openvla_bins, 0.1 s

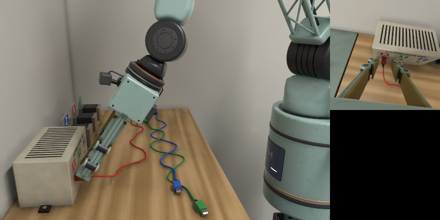R -181 128 699, -55 81 20, -9 -30 95, 45. Base. Camera 413, 0 -95 -30

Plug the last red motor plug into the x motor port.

132 116 138 128 134 130 66 128 128 128
